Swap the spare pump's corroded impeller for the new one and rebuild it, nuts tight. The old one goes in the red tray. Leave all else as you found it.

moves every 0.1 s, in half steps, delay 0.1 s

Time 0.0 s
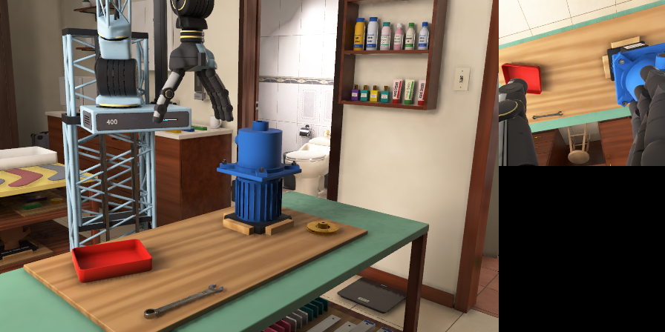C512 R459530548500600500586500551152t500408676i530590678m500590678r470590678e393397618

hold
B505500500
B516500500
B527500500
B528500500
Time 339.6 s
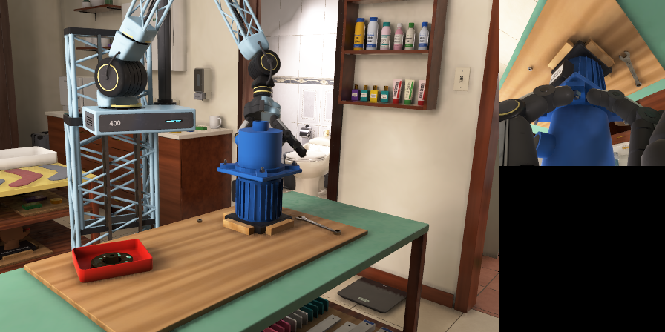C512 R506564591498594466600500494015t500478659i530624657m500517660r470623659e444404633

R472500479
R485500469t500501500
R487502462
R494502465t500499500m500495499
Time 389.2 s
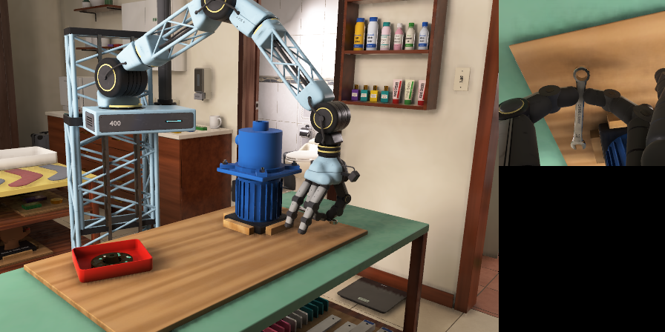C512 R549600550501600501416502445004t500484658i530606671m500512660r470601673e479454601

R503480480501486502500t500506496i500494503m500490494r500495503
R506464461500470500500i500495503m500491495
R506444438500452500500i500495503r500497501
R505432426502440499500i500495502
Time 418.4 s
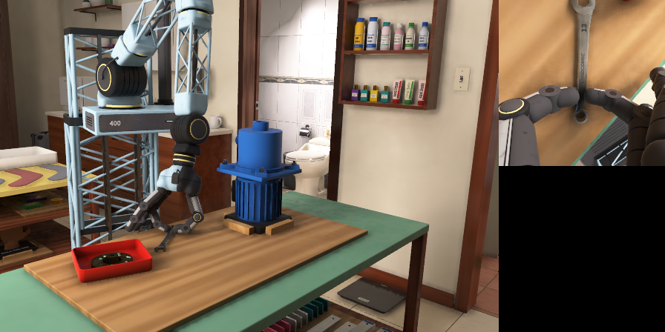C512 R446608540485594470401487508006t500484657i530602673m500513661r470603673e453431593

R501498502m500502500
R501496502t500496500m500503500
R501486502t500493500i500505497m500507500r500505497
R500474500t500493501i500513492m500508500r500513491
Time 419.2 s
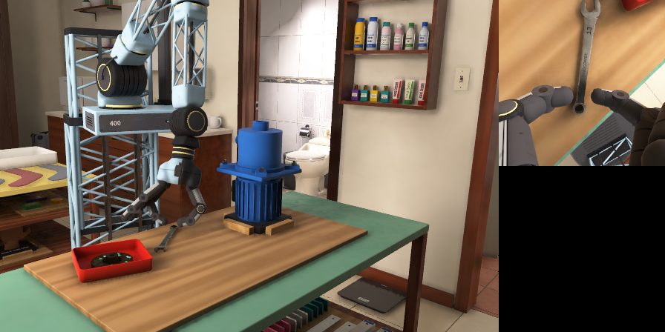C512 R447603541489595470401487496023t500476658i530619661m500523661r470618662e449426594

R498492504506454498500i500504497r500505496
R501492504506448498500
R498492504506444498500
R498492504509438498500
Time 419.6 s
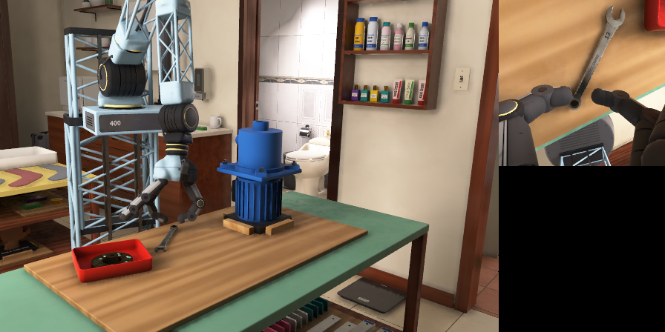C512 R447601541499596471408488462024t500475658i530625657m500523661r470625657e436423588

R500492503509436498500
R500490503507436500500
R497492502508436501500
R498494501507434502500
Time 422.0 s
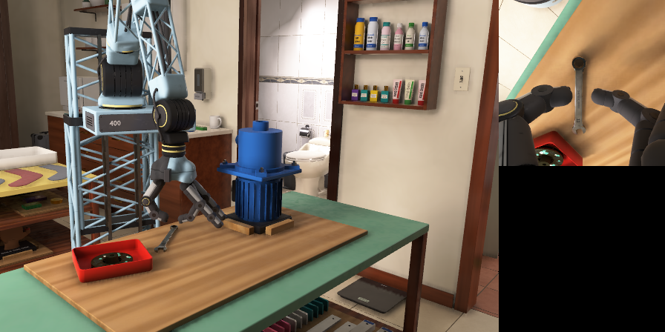C512 R447600540498600501600502492024t500475658i530625657m500523661r470625657e418425576

hold
hold
R500506500
R497514500
R496524498500498500500
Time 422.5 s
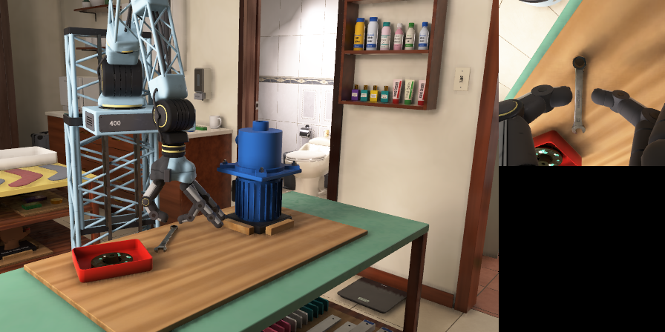C512 R447600539498600500600502492024t500475658i530625657m500523661r470625657e419425576

R495532496
R498530497
R499526498
R500518500
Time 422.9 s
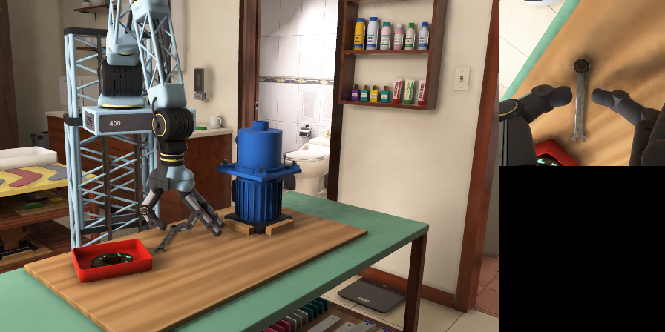C512 R447606539498600500600502493024t500475658i530625657m500523661r470625657e420429572

R498514501
hold
R498506501
hold
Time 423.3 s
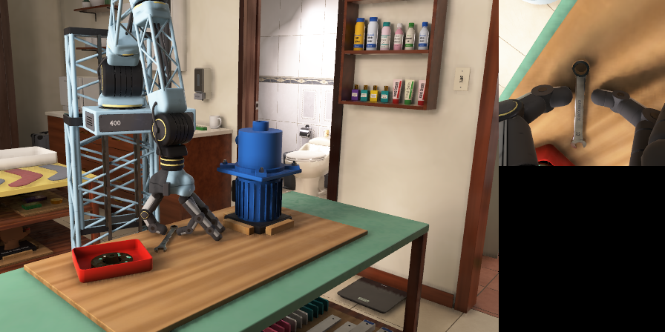C512 R447608539498600500600502493024t500475658i530625657m500522659r470625657e421431571

hold
Rt500503500m500497501
Rt500505500m500496501
hold
Rt500504500m500496501
Rt500503500m500496501
Rm500496501
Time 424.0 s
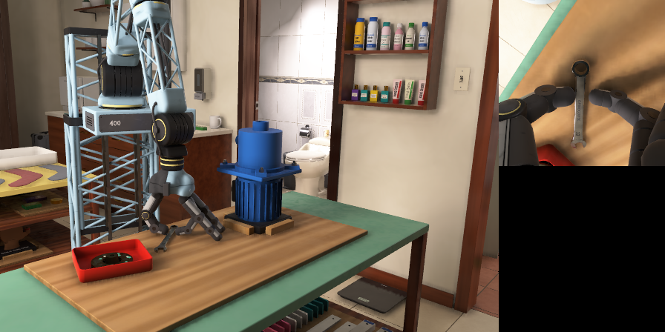C512 R447609539498600500600502493016t500480657i530625657m500519659r470625657e421431571

Rt500503500m500496501
Rt500503500m500496501
Rt500503500m500496501
Rt500504500m500496501
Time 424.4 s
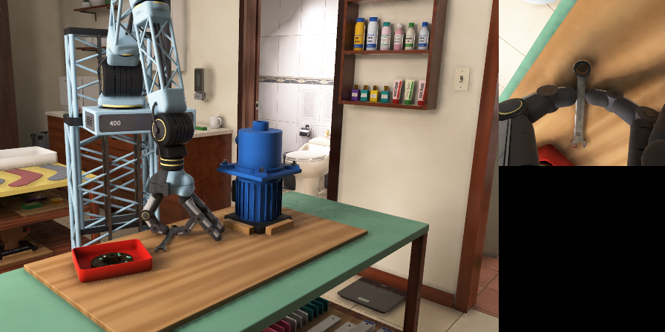C512 R447609539498600500600502493009t500482657i530625657m500514659r470625657e421431571

Rt500500499m500499500
Rt500501499i500497502m500497498r500497502
Ri500496504r500496504
R498502501t500503499i500494505m500496499r500495504
R498500501i500493506r500493506
Rr500493506
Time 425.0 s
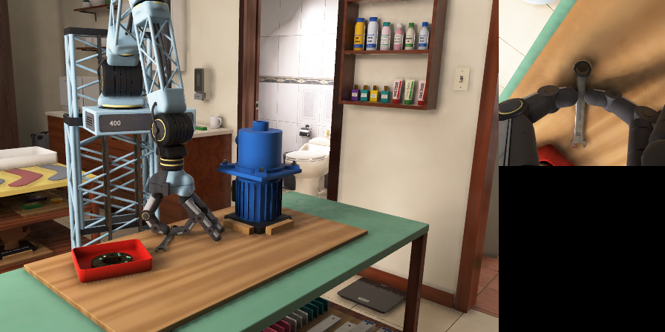C512 R447608539499600500600501493006t500483657i530622659m500513659r470622659e421431571

R500500503i500494505m500496499r500493506
R498498501r500495504
R498490501i500495504r500497502
R498480501t500503499i500496503m500496498
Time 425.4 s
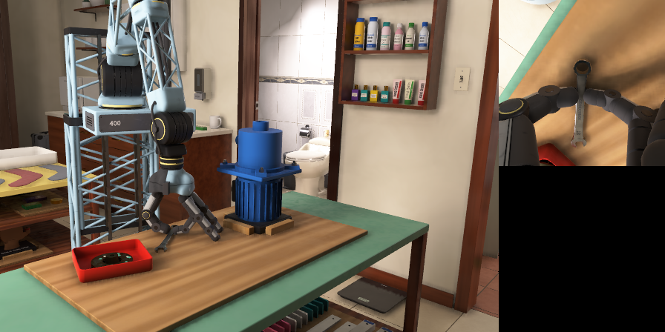C512 R447608539499600500600501493005t500484657i530619662m500512659r470619662e420431571

R500472500r500498502
R500468500i500498501r500495503
R500470500i500497502m500495498
R500478500t500504498i500496503m500494497r500497502
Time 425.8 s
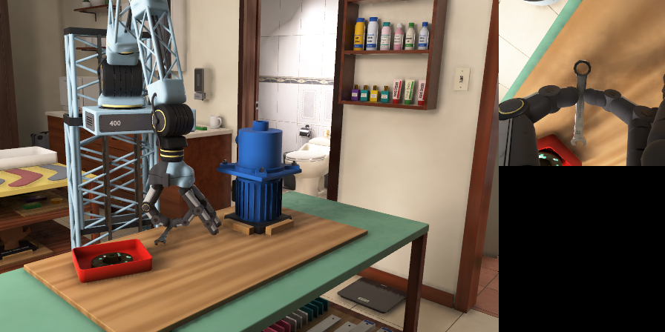C512 R447602539498600500600502493005t500484658i530614665m500512660r470614666e419427574

R500488500i500494504m500493497r500495503
R500496500t500505498m500492496r500494504
hold
Rt500506497i500495503m500491495r500494504
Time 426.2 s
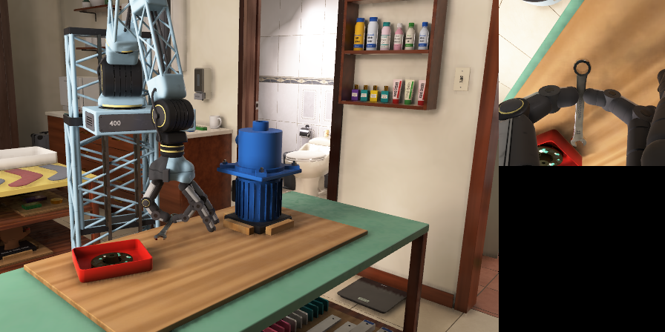C512 R447600539498600500600502493005t500484658i530609669m500512660r470608669e418425575

Rt500507497i500494503m500490495r500494503
R496490501500494500500t500507496i500493504m500489494r500494503
R491472504499482498500i500493504m500490494r500494503
R483448508499466498500i500493504r500494503
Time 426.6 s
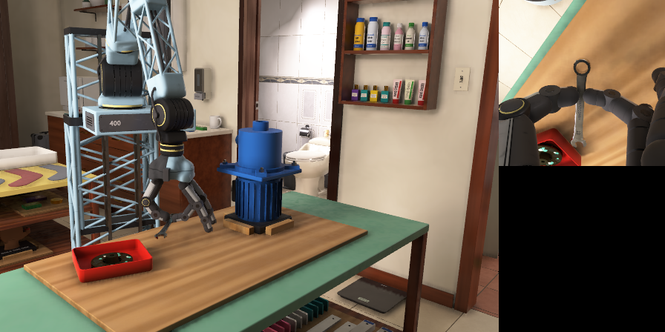C512 R446599539498600500600502496004t500484658i530603672m500512660r470601673e417425576

R474426512499450498500m500490495
R472414516500442500500t500506496m500491495r500496502
R473412520500440500500i500498501
R479418528500440500500
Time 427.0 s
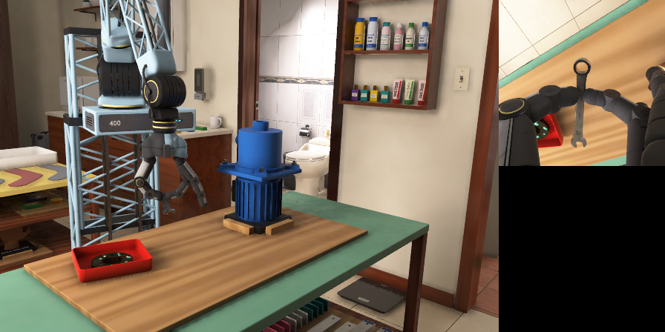C512 R441583542499600499595501532004t500484658i530597676m500512660r470596676e405415583

R483428538500442500500
R491438549500444500500i500499500r500499500
R500446557499446498500
R509456568500448500500
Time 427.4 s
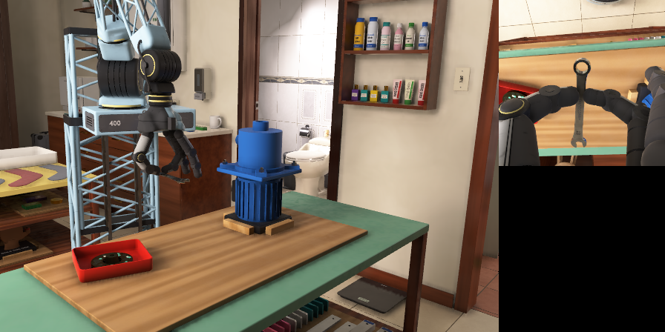C512 R439569550500600497573502568004t500484658i530596676m500512660r470595676e392404595

R514466579502450499500
R523476588502452499500
R531484592502454499500
R542490591502458499500
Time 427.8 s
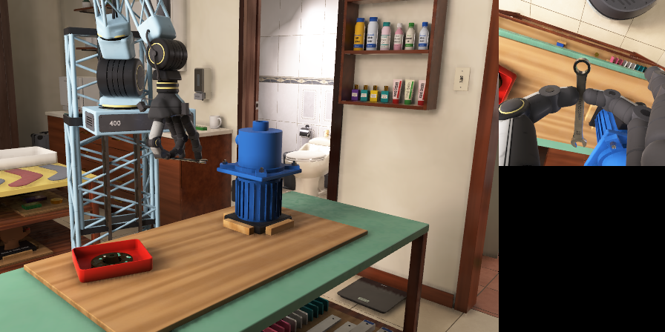C512 R442562567501600497544502590004t500484658i530595676m500512660r470594676e389398607

R552494583502464499500
R563496571502470499500
R574500560502474499500
R582504546502480499500
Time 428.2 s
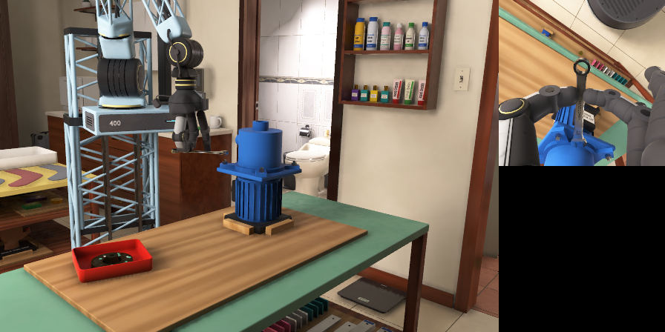C512 R454560583502600498520502598004t500484658i530595676m500512660r470594676e393395613

R581508535502486499500
R563512525502490499500
R538518511
R515516504
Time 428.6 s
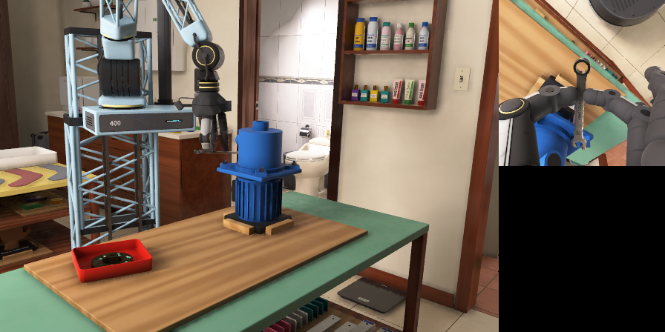C512 R469563590502600498510501599004t500484658i530595676m500512660r470594676e402398608

hold
hold
hold
R502500499497498500500
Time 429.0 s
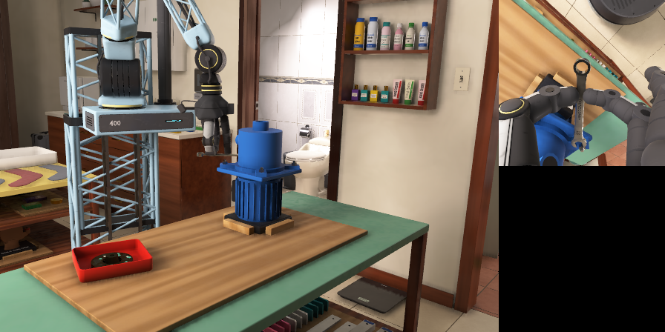C512 R470564590503600499510501599004t500484658i530595676m500512660r470594676e404400606

R507502500493496500500
R513502500491494502500
R516502501493496500500
R513500500496498501500
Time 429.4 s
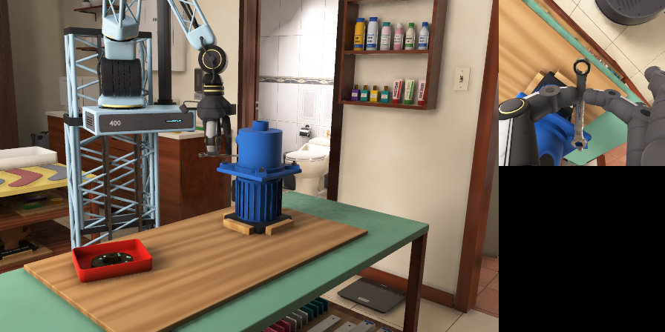C512 R472565590502600494507505600004t500484658i530595676m500512660r470594676e407399608

R510500503
hold
hold
hold
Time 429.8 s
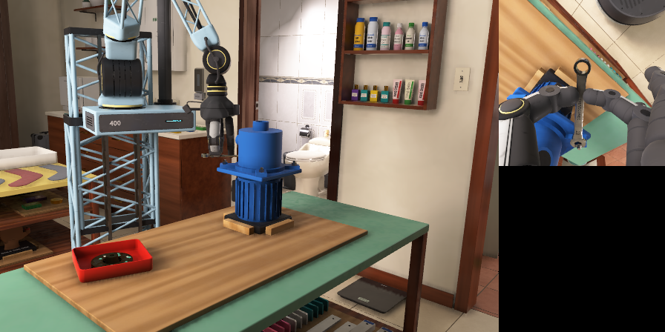C512 R473565590502600493507507600004t500484658i530595676m500512660r470594676e409399608

hold
R508498501494500499500
R514498505490500500500
R513498508491502502500
R507498510496508501500
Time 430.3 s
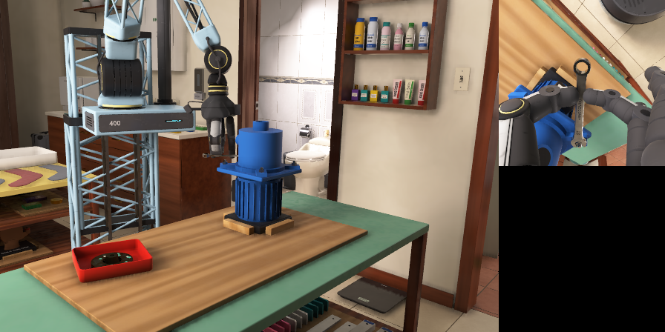C512 R475565591502599490507510599004t500484658i530595676m500512660r470594676e412399611

R505498524500524500500
R510500540500540500500
R515500551500550500500
R522500553500554500500
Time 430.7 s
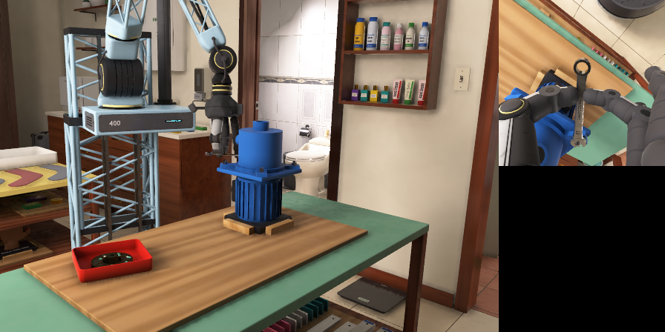C512 R476565595499599488523512597004t500484658i530595676m500512660r470594676e416398615

R525498551500556500500
R531500549502558499500
R536498545502558499500
R540500540502556499500
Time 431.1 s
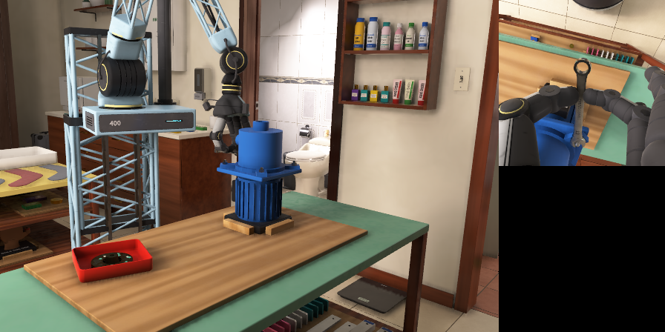C512 R481565606495599489560511579004t500484658i530595676m500512660r470594676e423398621

R543500538500556500500
R547500533500556500500
R550498527502556499500
R552498523502556499500
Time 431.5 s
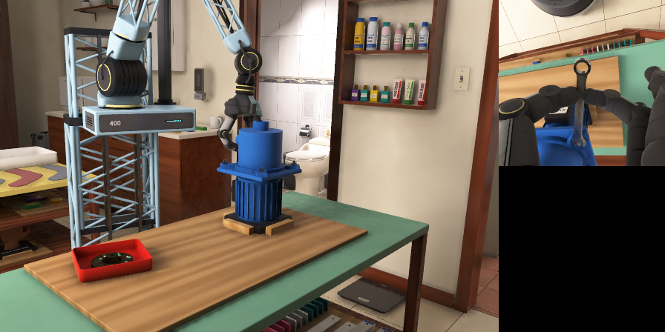C512 R490565613491599493587511548004t500484658i530595676m500512660r470594676e431400623

R553500518500556500500
R557500513500556500500
R558500507499556498500
R557498503500554497500
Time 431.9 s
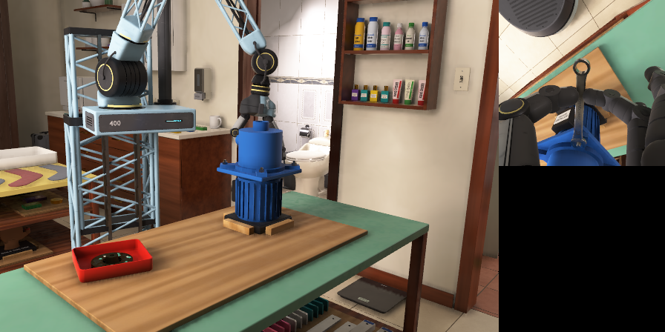C512 R501565617489599497599512509004t500484658i530595676m500511660r470594676e439404624

R550498500500546497500
R542498496500538500500
R538498494499534498500
R534498492499530498500i500499500m500493496
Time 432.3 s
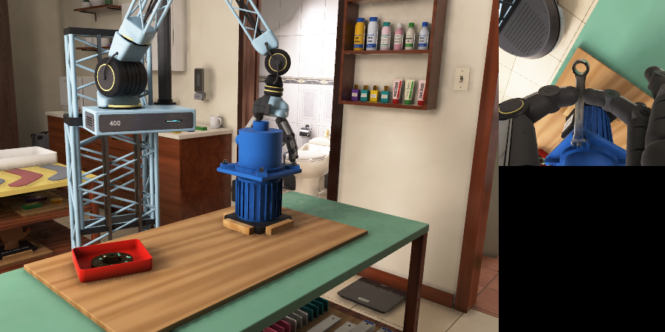C512 R511565616489599501596511475004t500483658i530595676m500511660r470594676e445407624

R524498495500518497500
hold
hold
hold
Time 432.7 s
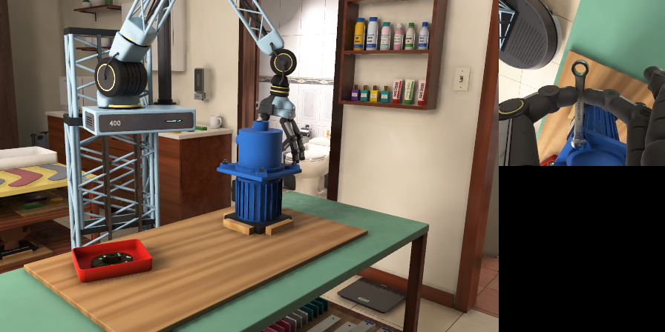C512 R515565615489599503591511461004t500483658i530594676m500511660r470594676e447408624

R515500496500510500500
R524500489500522500500
R529498486499528498500
R528498487499526498500
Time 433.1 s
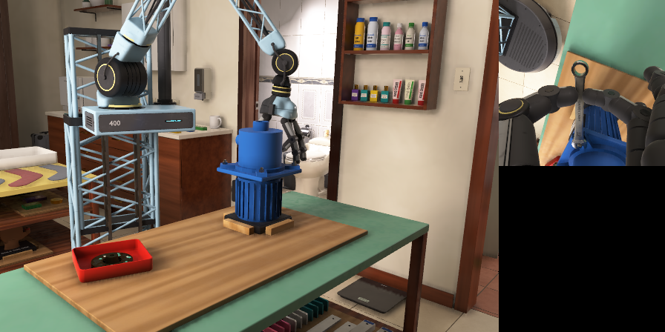C512 R517565614489599504588511454004t500483659i530594676m500511660r470594676e448409624

R518498491500516500500
hold
R508498497
R506498498
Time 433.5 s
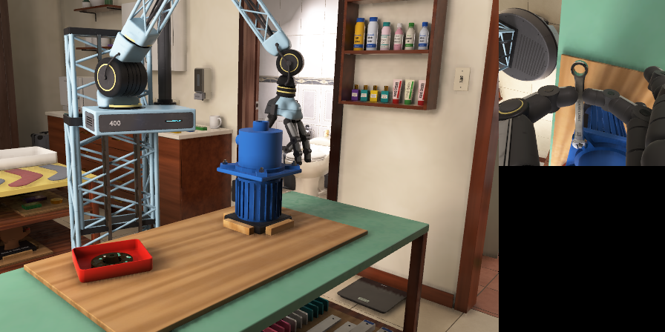C512 R520565612489599505582512443004t500483659i530594676m500510660r470594676e450411623

R504498499499496498500
R492500506499484498500
R482498513499472498500
R486498518499478498500
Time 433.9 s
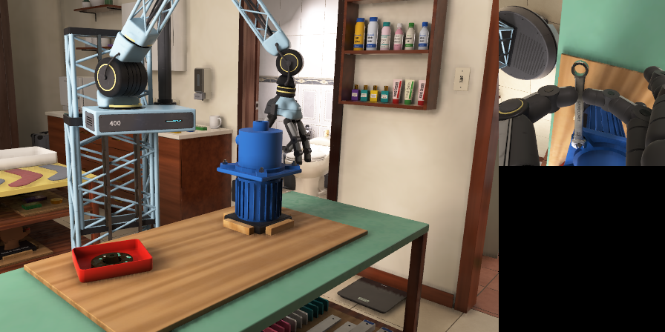C512 R519565613490599504584511447004t500483658i530594676m500511660r470594676e450410624

R495498516500490500500
R500500510
hold
hold
